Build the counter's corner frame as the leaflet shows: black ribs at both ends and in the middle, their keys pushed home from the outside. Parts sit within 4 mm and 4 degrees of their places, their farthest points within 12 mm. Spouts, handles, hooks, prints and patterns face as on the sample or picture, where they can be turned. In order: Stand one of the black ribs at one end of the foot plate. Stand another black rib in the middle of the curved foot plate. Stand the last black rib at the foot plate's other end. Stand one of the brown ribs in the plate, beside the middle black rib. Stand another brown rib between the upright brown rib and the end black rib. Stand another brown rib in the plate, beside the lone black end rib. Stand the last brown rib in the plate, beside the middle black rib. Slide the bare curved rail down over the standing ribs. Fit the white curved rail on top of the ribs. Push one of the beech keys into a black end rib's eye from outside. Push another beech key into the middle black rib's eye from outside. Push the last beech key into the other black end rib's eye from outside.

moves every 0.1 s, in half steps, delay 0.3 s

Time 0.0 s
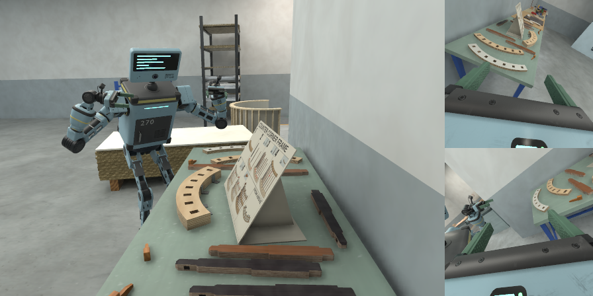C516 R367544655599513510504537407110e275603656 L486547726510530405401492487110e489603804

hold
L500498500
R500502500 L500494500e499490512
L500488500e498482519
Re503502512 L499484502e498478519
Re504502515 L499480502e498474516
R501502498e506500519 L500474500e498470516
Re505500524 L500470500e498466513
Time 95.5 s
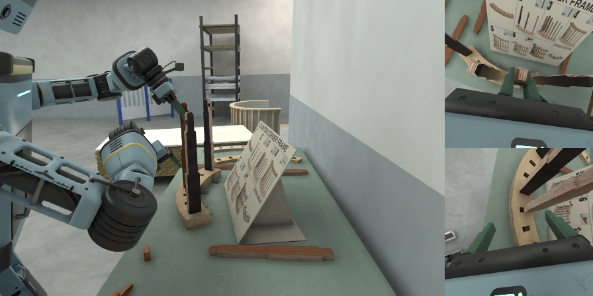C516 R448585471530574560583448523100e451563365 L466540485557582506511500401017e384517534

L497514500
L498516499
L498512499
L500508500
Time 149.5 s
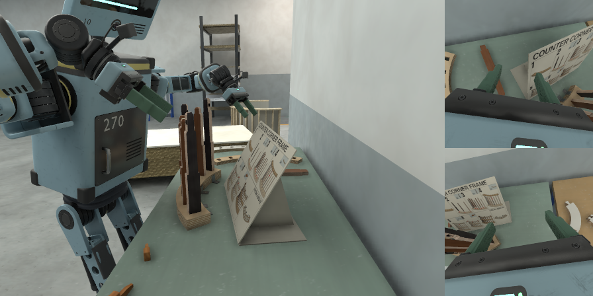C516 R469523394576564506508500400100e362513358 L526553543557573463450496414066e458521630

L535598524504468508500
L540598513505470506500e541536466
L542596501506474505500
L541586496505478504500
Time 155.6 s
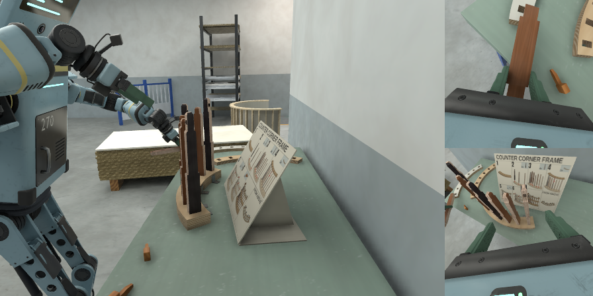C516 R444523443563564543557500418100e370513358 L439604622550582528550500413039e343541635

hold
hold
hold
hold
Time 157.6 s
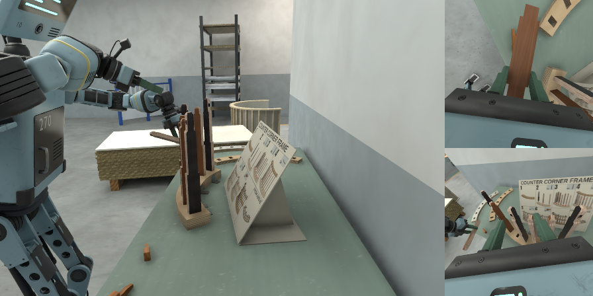C516 R445518485577544546548507412056e400507381 L445585585532595493577470443039e359541625

R495496594529512502500 L521452408470478523500
R492508584526514509500 L519454414472480521500
R487522570521516518500e525514594 L516460425476482519500
R484536555518520529500e516514585 L512472447485486514500
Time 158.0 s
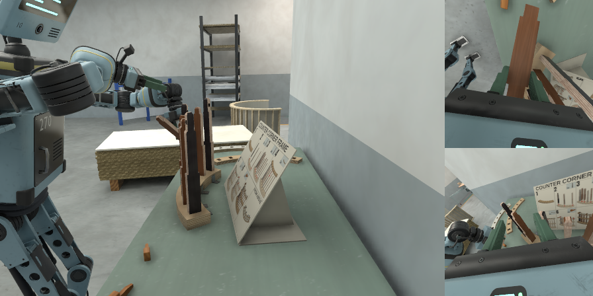C516 R444516510583532546539528412056e416511410 L451574561518594471591473469039e375540612

R482546544517524538500e510520580 L507482468491492508500
R482548534511524538500 L504490485495496504500
R484544528509522534500e501508556
R487532520506516525500e500494537 L500500500
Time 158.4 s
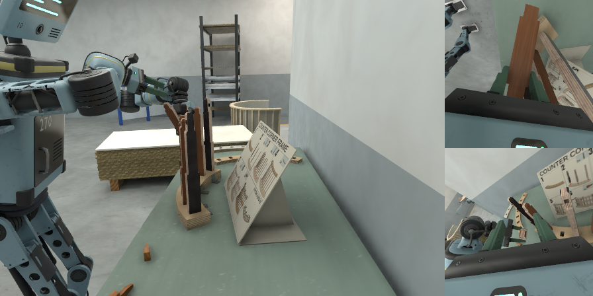C516 R441523523582543539517547413056e420515430 L454567549511591460596481482039e381538604

R492518511504510515500e499488522
R496510505502506507500e498494509
hold
hold
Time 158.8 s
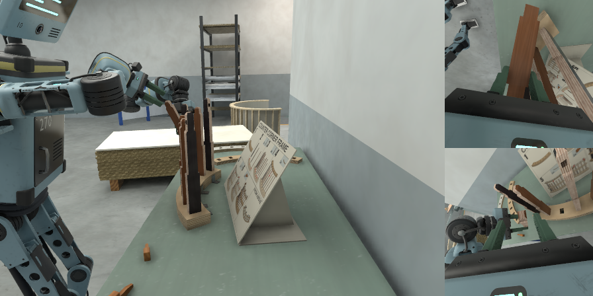C516 R438531528576557531495552415056e420515439 L454567548510591459597481483039e382538604

hold
hold
hold
R506506499
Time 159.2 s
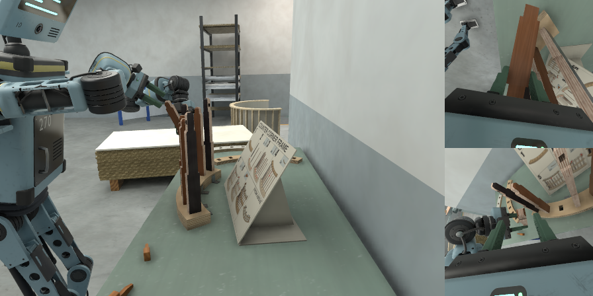C516 R438531528576557530494553415056e420515439 L454567548510591459597481482039e382538603

R512514501
R521524506
R527530508
R530530510
R528524509
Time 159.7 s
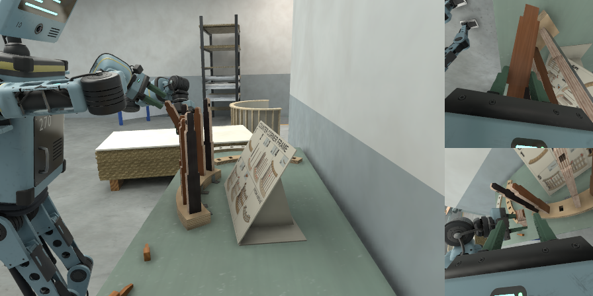C516 R440533528576557531495553415056e420516439 L454567548511591459597481482039e382538603

R521516508
R514510505
hold
hold
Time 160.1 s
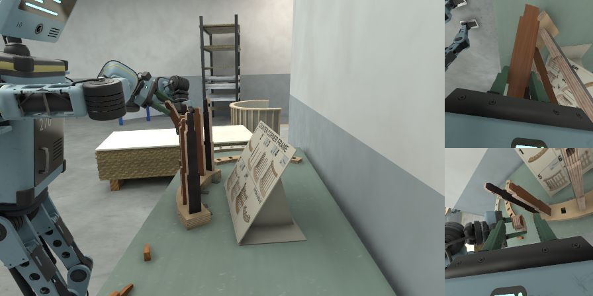C516 R445539530576557530494552415056e420519439 L454567548511591459597481482039e382538603

R500500500500498500460
R500500500500500500460
R500500500500500500460
R499500502500500500460
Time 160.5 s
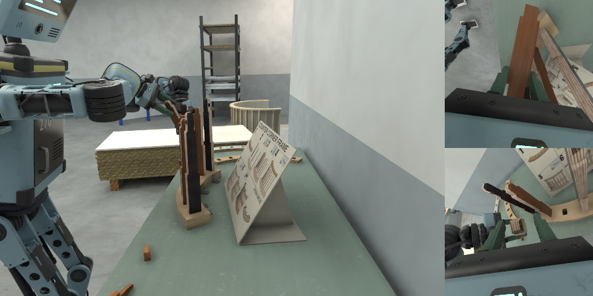C516 R447540531576557530495553415056e420520439 L454567548511591459597481482039e382538603

hold
R500500500
hold
hold
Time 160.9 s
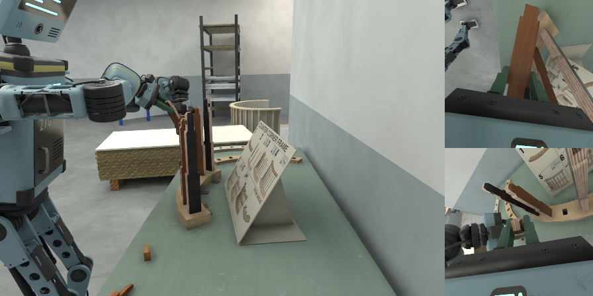C516 R447540531576557531495553415018e420520439 L454567548510591459597481482039e382538603

L500500500500500500523
hold
hold
hold
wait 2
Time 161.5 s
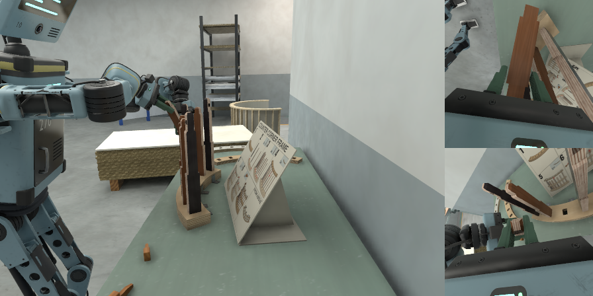C516 R447540531576557530495552415018e420520439 L454567548510591459597481482060e382538603

R498496499499500502500 L499496502
R500492497493502502500 L498486506
R498484493485504506500 L498472513
R494478488478508513500 L496458519
R495476476468510519500 L493452520496502495500
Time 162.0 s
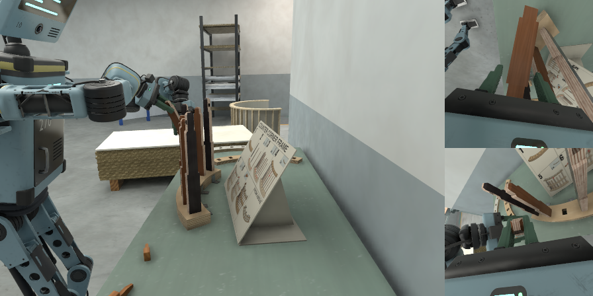C516 R447540530575559530494551414018e420519440 L454566549510591459597481482062e381538604

R499478464462510521500e492434521 L492454517492504487500
R511484458463508522500e489422512 L491468506488508479500
R529494462467508520500e487432510 L492486491484512468500
R547506470474508518500e490458517 L492510477483516460538
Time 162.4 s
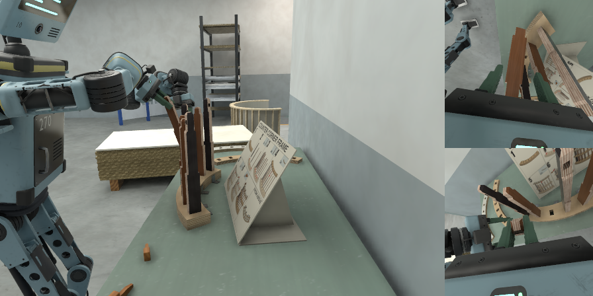C516 R447535526569571512484531406018e419509446 L453557552513589457596477482062e380534608

R562510484480506513500e493484522 L491528466485518456500
R567510490488502509500 L491540456490518453500
R563510490495500504500 L491554448494520451500
R552508487 L490560443498520449500
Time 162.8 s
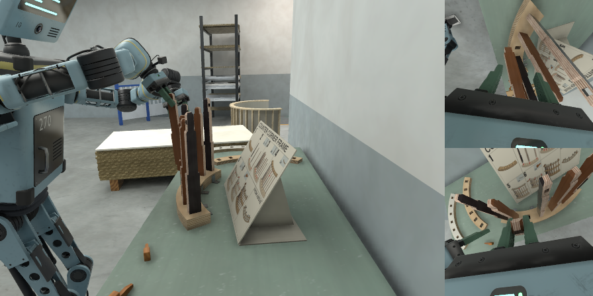C516 R453535519559580491476507403018e417499448 L451555551528581448587455477068e373540613

R538512489 L489564442503518450500
R525512494 L490566443507518450500
R511508498 L492570441508520453500
R503504500 L494568441511520458500
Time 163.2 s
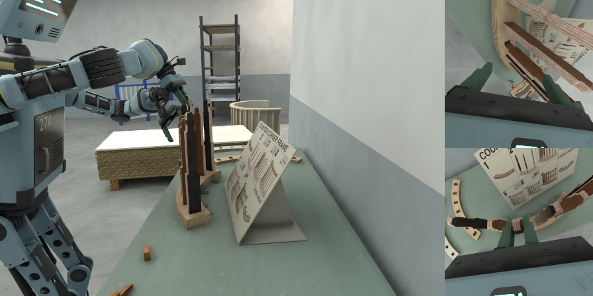C516 R466537517555582486475500403018e417500451 L449566540546564439560427468100e364554616

L498564446514516465500
L498550456510514473500e498524479
L499536472508510483500
R499500502 L500518487504506491500
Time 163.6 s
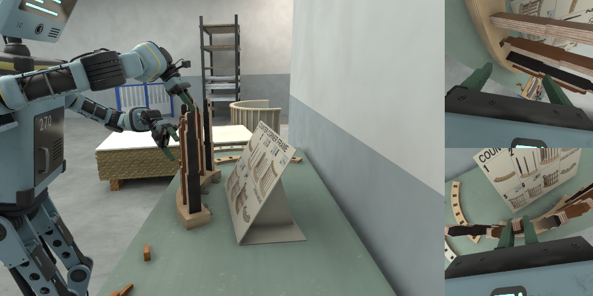C516 R470539516556582486475500403018e417501450 L448583526558550436522414454100e358568610

L499508494
hold
hold
hold
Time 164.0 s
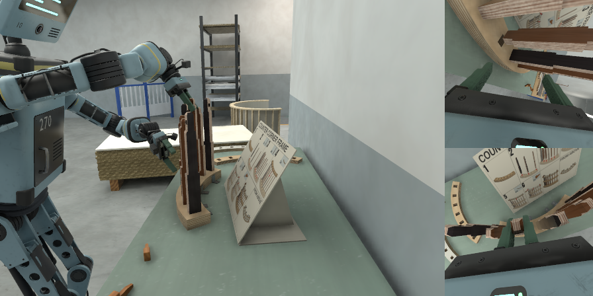C516 R470539516556582486475500403018e417501450 L448590520559546434509415449100e358570608

R498502499
hold
R496504499
R492508497
R492510497
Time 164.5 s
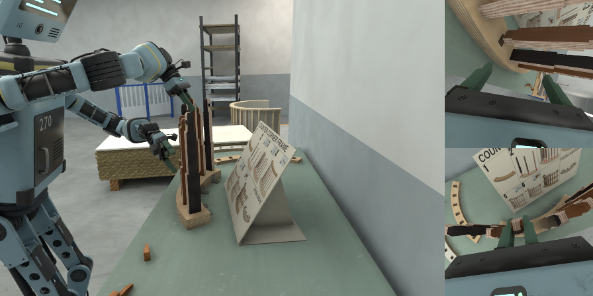C516 R469539516556582486475500403018e417502450 L448590520559546434509415449100e358570608

R496510499
R497512500
R500514500
R500512500
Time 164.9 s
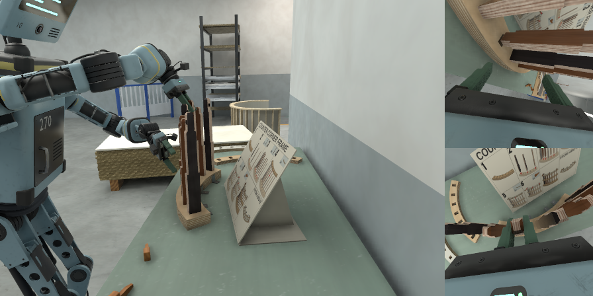C516 R468541516556582486475500403018e417503449 L448590520559546434509415449100e358570608

R500510500
hold
hold
R502512501 L502500501
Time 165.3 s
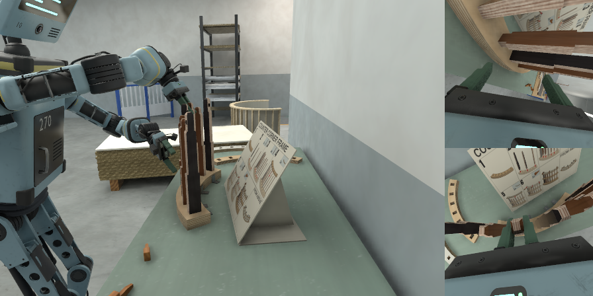C516 R468543516556582486475500403018e417503449 L448590520559546434509415449100e358570608

R502516501
R502526501
R500534500
R500536500
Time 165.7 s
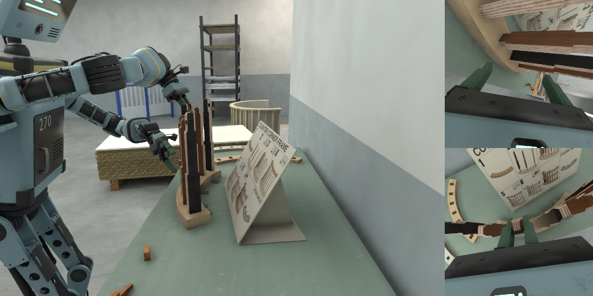C516 R468544516556582486475500403018e418504449 L448590520559546434509415449100e358570608

R503534500
R503530500
R502526501499500502500
hold
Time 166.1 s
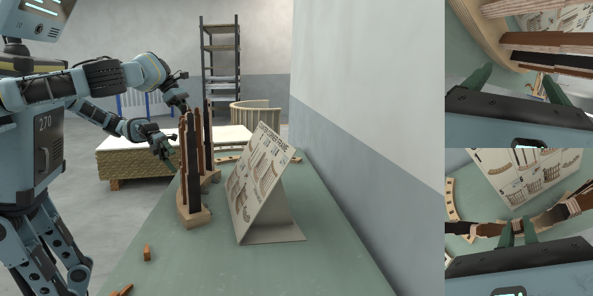C516 R468549516556582486475500403018e418507449 L448590520559546434509415449100e358570608

hold
R501528498
hold
R501526498
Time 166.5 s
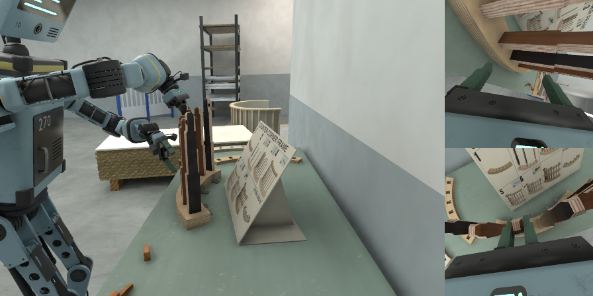C516 R468549516556581486475500403018e418507449 L447590520559546434509415449100e358570608

R503522500
R503516500
R501510498
R501504498499500502526
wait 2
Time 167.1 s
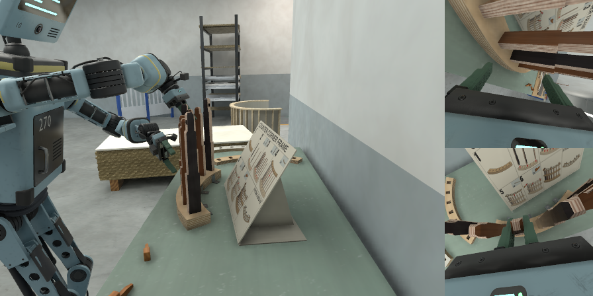C516 R468549516556582486475500403018e418507449 L448590520559546434509415449100e358570608

hold
R497498500 L499500502
R494492501 L497500510504498498500
R490480503 L495496524510498497482
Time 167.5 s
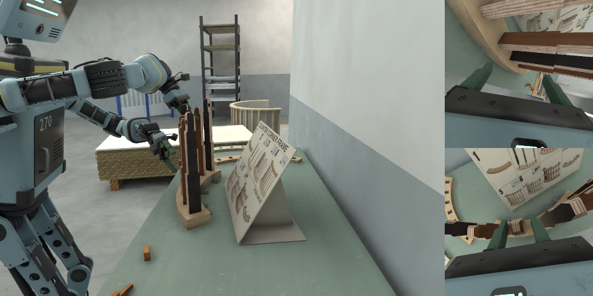C516 R468550516556582485475500403044e418507449 L448590520559546434509415449100e358570608

R479462504 L489488542518498496500
R466448505500498500500 L483480560525498494500
R452446494500492503500 L480474577530498493500e480456550
R441450478502486507500 L480472587536500492500e478446556
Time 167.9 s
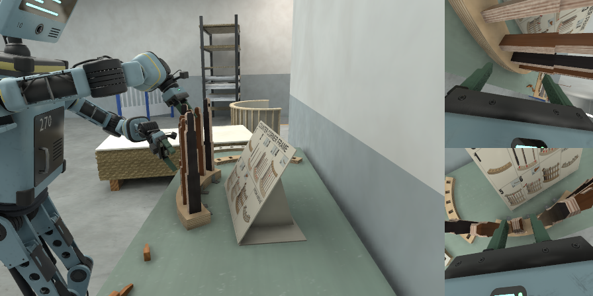C516 R466546516556582485475500403044e418504449 L447589524561549437508417444086e356568611

R433462460502478511500 L478470589538500493500e476446552
R427474448500472513500e498472416 L477472590538500496500e474448548
R430478437500470513500e491466406 L478468589538500496500e475446544
R438480429502472511500e486480399 L479468592538500496500
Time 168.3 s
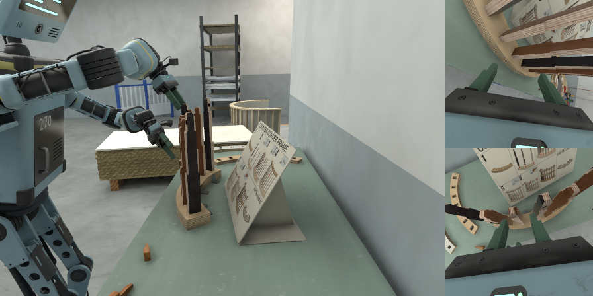C516 R455534513554583491483500401044e417498440 L442582541565559451505433426082e351558622

R457484418503476510500 L479470592540502497500
R477486408504478505500 L480468590540502500500
R492490401503480500500 L479468592539502502500
R501488396504480495500 L479466592539502502500
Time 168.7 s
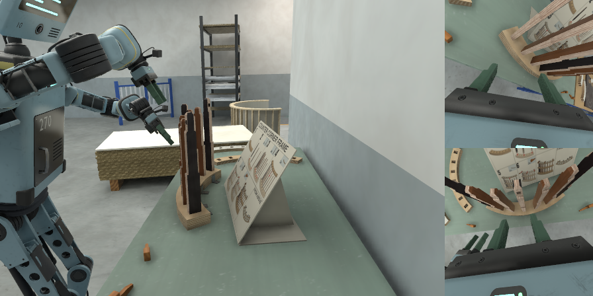C516 R440529499548587503505501400044e415494418 L437575561567568470503458409082e344545631

R504490398506478489500 L480472580533502502500
R508490399508474483500 L483476570528502503500
R513492400510468477500 L488482549520502503500
R516492402509464472500 L492490531513502502500
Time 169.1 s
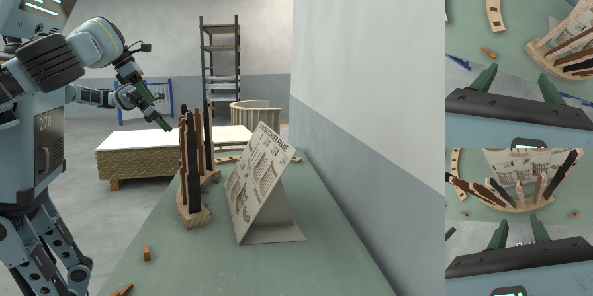C516 R439526477549586513521503402044e406500392 L432568581566575490502486401082e337536637

R516492409507466470500 L498496513507500500500
R513492420508470473500 L499498504
R509496442506478479500 L500502500
R508498463504486485500
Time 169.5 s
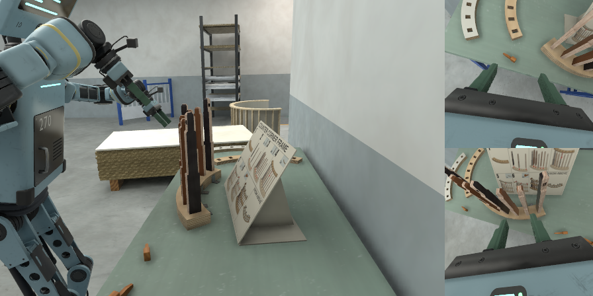C516 R441524458557576530542505409044e390508372 L429564590564577499500499400082e334533638

R504498485
hold
hold
hold
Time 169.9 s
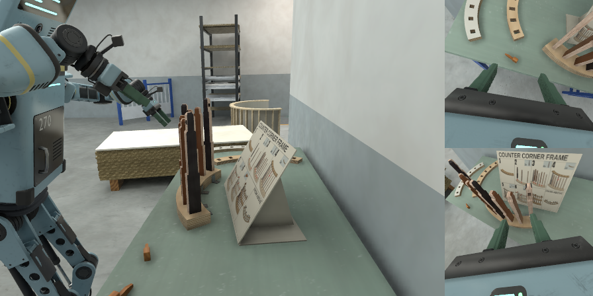C516 R444523444562564544558500418044e370514358 L429564591565576500501500400082e334533638

hold
B506502497
B516505492
B527509486
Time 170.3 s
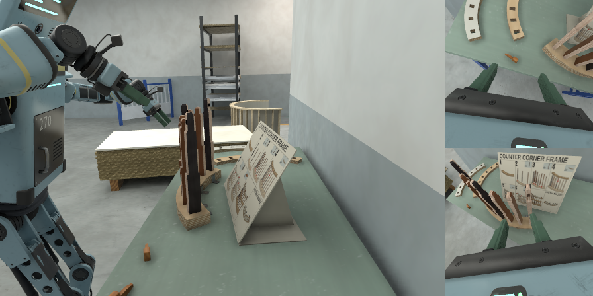C516 R444523444562564544558500418044e371514359 L429564591565576500501500400082e334533638

B537512480
B546515475
R504502501 B553517472
B558518470
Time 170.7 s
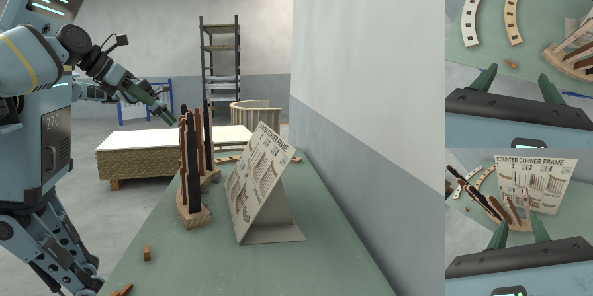C516 R451523445564564542554500416044e375514362 L443564592565576498497500400082e350533643

B560519468
B561519467
B560519468
B556518470
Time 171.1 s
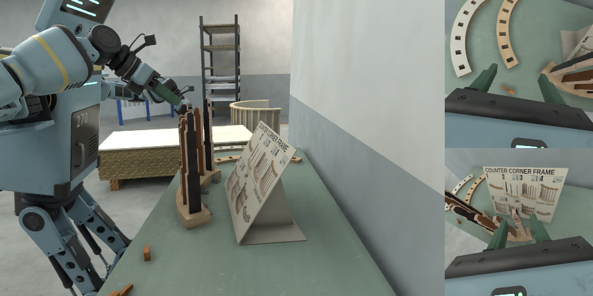C516 R470523445568564536546500411044e386514369 L475564592564576492487500401082e387533651

B550516474
B543514477
L494496498500500500500 B534511482
B524508487
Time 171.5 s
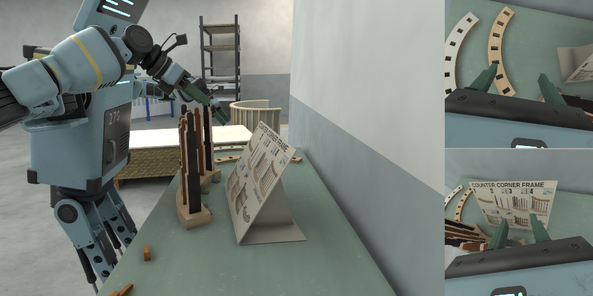C516 R488523444571565529538500408044e397514376 L507564590563577486478500402082e424533657

L496498499 B513504493
hold
hold
hold
